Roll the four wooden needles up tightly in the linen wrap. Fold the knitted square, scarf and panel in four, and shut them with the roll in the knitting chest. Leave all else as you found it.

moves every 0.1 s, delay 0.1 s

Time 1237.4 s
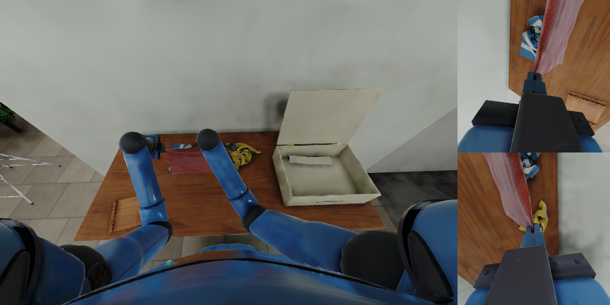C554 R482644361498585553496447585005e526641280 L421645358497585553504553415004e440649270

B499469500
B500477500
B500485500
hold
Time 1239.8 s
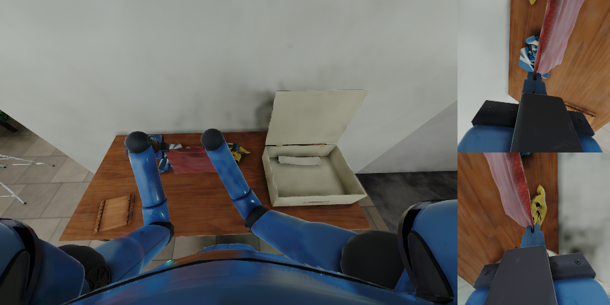C554 R487645362498585553496447585005e528643280 L427645360497585553504553415004e441649270

R520501503 L520501504
R519501503 L520501504
R519501503 L520500504
R520501504 L520501504
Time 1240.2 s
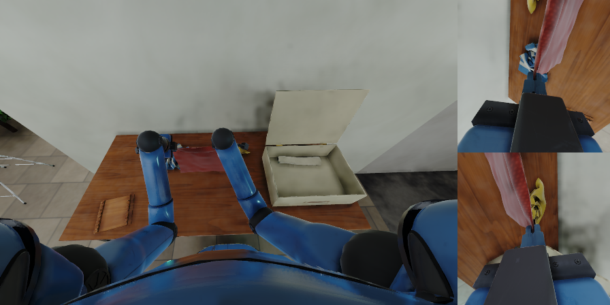C554 R496646364498585553496447585005e532644279 L436646361497585553504553415004e444649270

R520502504 L520501503
R519502503 L520501503501501499500
R518501503 L518500503
R516501502 L516500503
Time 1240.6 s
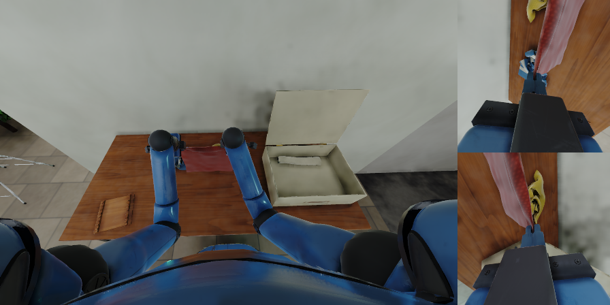C554 R504647365498585553496447585005e536646278 L445647363498585553504553415004e446649271

R512501502 L512501502500500500500
R509501501 L509501501
R505503498 L504503499500500500500
R501506495499500500500 L501507496499500500500
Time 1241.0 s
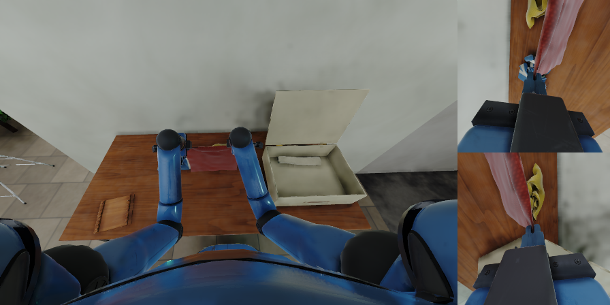C554 R510647366498585553496447585005e538646277 L449647364498585553504553415004e448649271

R500511492498500500500 L500511492498500500500
R500515489498500500500 L500514489498500500500
R500517487497500500500 L501517487498500500500
R501517485497500500500 L501518484497500500500
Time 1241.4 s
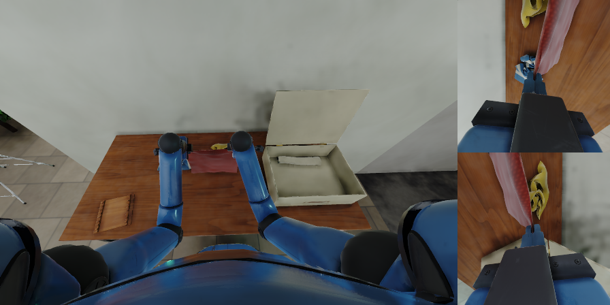C554 R510653362498586550496450586005e540648273 L450653360498587550504550414004e448650266

R501518483497500500500 L501518483497500500500
R501518482496500500500 L501517483497500500500
R500517482496500500500 L500517482497500500500
R500516483497500500500 L500516482496500500500
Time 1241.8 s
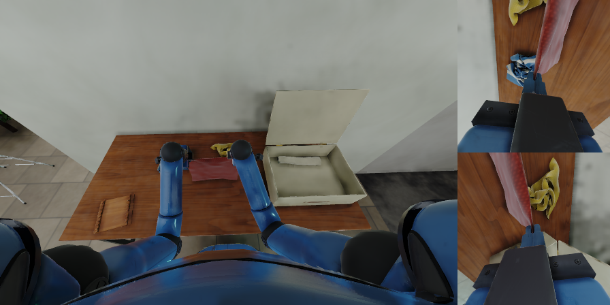C554 R510660356498589546496454589005e542650268 L450660354498589546504546412004e448652260

R501516482497500500500 L501516482496500500500
R501516482496500500500 L501517482496500500500
R501517482496500499500 L500517482496500500500
R501517482496500499500 L501517482496500500500
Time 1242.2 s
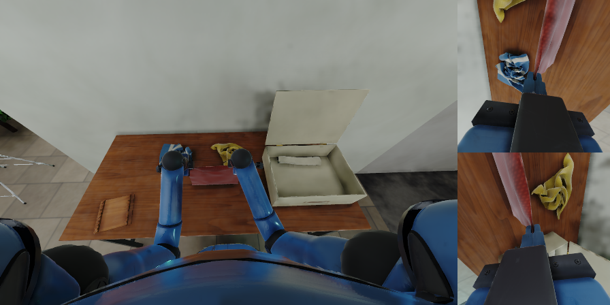C554 R510667348498591542496458591005e545652262 L450667346498591542504542409004e447653252

R501517482496500500500 L501517481496500500500
R500517481495500500500 L501516481496500499500
R500516481495500500500 L501516482495500499500
R501516481495500500500 L500517482495500500500
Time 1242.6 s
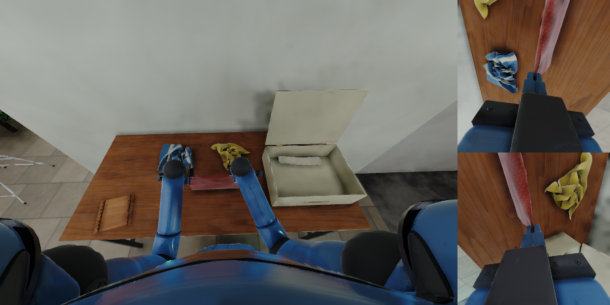C554 R511675340499593536496464593005e547653256 L451675338499593536504536407004e447654244

R501516482496500500500 L501517482495500500500
R501517482496500500500 L501516482496500500500
R501517482495500500500 L501516482495500500500
R501516482495500500500 L501516482495500500500
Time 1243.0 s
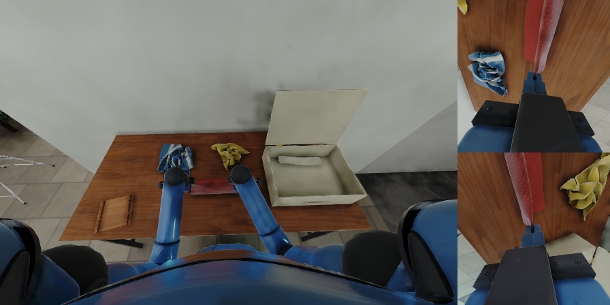C554 R511683331499596529496471596005e551654249 L451683329499596529504529405004e446654236

R501515483496500500500 L501516483496500500500
R500514486496500500500 L500514485496500500500
R500511489497500500500 L500510489497500499500
R500507492498500500500 L500507492498500499500
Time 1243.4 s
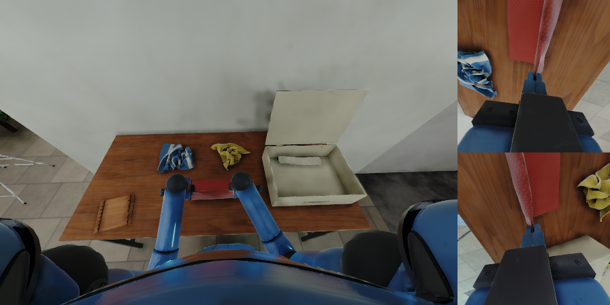C554 R511690325499597523496477597005e553654246 L451690322499597524504524403004e446654231

R500503496 L500504495
hold
hold
hold
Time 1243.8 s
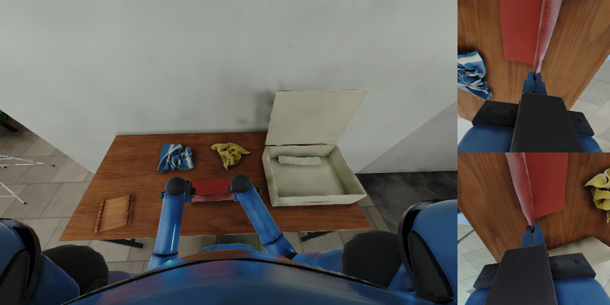C554 R511691323499597522496478597005e554654245 L451691320500597523504523403004e446654230

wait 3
R500500500 L500500501
R500501502 L500501503499500500500
R500501506499500500500 L500501506
R499502510498500500500 L499502509498500500500
R498503513497500500500 L498503512497500500500
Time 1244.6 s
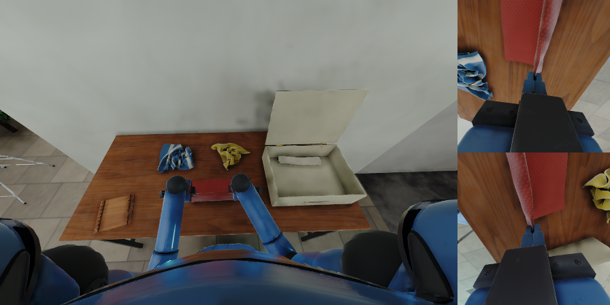C554 R511691324499598522496478597005e553654246 L451691322500597522504522403004e446654232

R498504515497500500500 L498504515497500500500
R498505517498500500500 L498505515497500500500
R499506517497500500500 L498507515497500500500
R499508515497500500500 L499508514497500500500
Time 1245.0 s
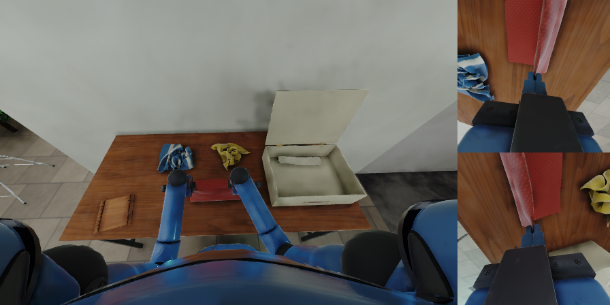C554 R510694331499598518496482598005e549654254 L450694329500598518504518402004e447654242

R499509514497500500500 L499510513496500500500
R499510514497500500500 L500511512496500500500
R499511513496500499500 L500511512497500500500
R500512513496500499500 L500511512497500500500
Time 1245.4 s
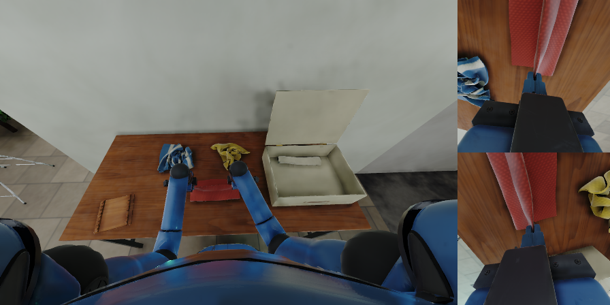C554 R510698338499599512496488599005e546652261 L450698335500599512504512401004e447654249

R500512513497500500500 L499512511496500500500
R500513512497500500500 L499513511496500500500
R499513511497500500500 L500513510497500500500
R499513510497500500500 L500514509497500500500
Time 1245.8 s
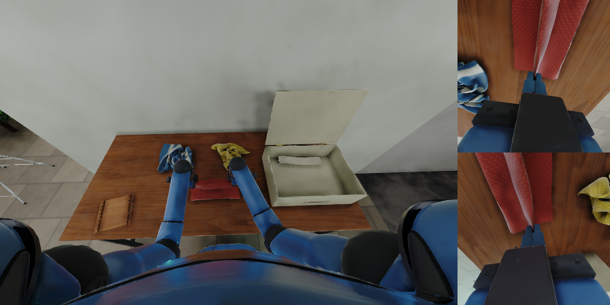C554 R510704343500600507496493600004e543650268 L450704340500600507504507400004e447653257

R500514509496500500500 L500514508496500500500
R500514509497500500500 L500514508496500500500
R500514507497500500500 L500514506
R500513505 L500512504498500499500
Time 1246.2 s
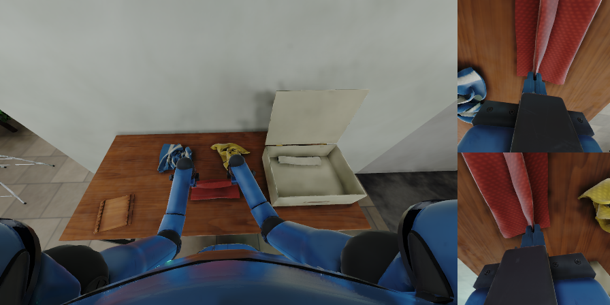C554 R510710348500600502496498600004e541648274 L450711343500600502504502400004e447651263

R500510502499500500500 L500510501
R500508501499500500500 L500507500499500500500
L500505499
L500502500
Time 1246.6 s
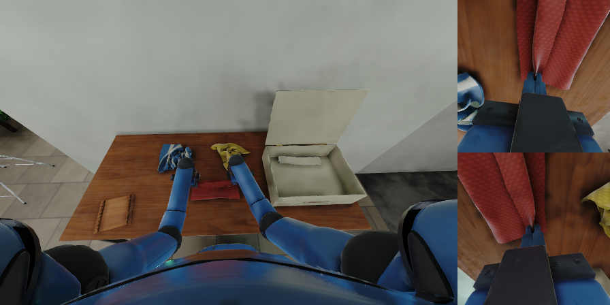C554 R510715349500600500496500600005e541648276 L450714344500600500504500400004e447651265

hold
hold
R500498499 L500499499
R500496499 L500497499
R500496498 L500496498
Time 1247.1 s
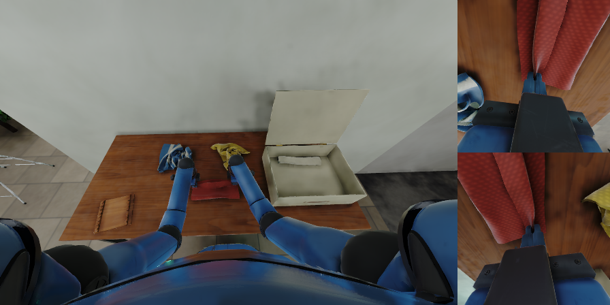C554 R510714349500600500496500600005e541648276 L450714344500600500504500400004e447651265

R500498496 L500497496
R500499495 L500499495
R500499494 L500500494
R500501495 L501501494
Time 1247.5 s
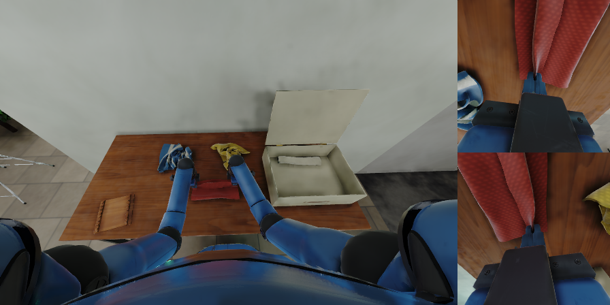C554 R510713347500600500496500600005e541649273 L450713343500600500504500400004e447651262

R500502496 L501502495
R500502497 L500502497
R500501499500500500511 L500501499500500500512
R500501502 L500500502
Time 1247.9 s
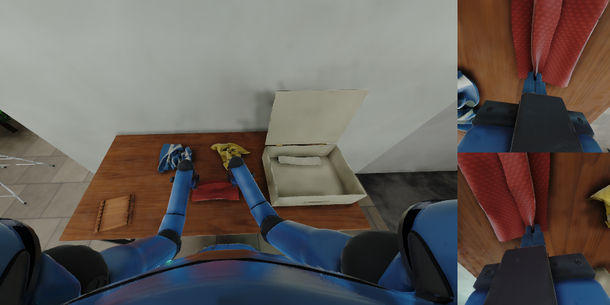C554 R510714346500600500496500600005e542649273 L450714341500600500504500400004e447652261

R500501503500500500525 L500500504500500500526
R500500505 L500500506
R500499508500500500536 L500500507499500500537
R500499509 L499500508
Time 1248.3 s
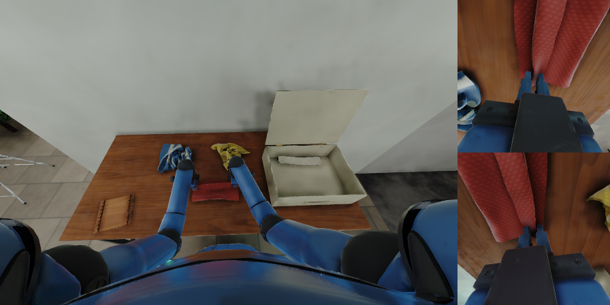C554 R510714347500600500496500600029e541648275 L450714343500600500504500400028e447651264

R500500508500500500522 L499500508500500500523
R500500507 L500499508
R499499507500500500508 L500499507500500500508
R499499507 L500499506
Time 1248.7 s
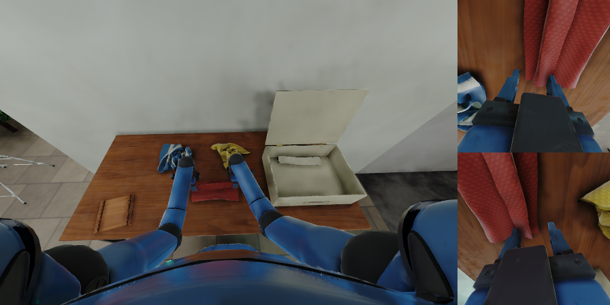C554 R510714351500600500496500600065e540647278 L450714346500600500504500400065e447650267

R500500505 L500500505
hold
L500499500
R500497500 L500497499
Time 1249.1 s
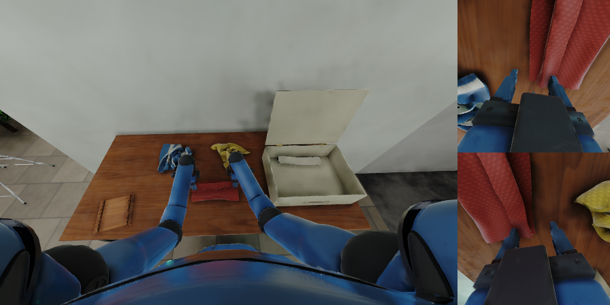C554 R509714353500600500496500600066e540646279 L450714348500600500504500400066e447649268

R500495499 L500495499
R500492499 L500492499
R500489499 L500489500
R500488500 L500488500
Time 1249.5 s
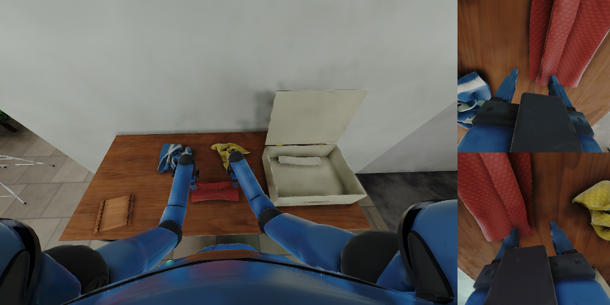C554 R509711353500600500496500600066e540646279 L450711348500600500504500400066e447650268

R500490500 L500489500
R500494500
L500498500
R500499500
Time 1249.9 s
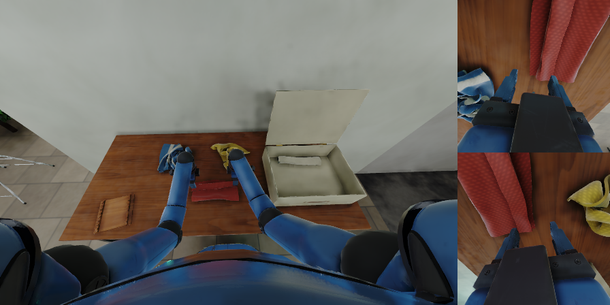C554 R509708353500600500496500600066e540646279 L450708348500600500504500400066e447650268

hold
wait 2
R500501497 L500501497
R500503495500500500496 L500503494500500500497
R500506492 L500506491
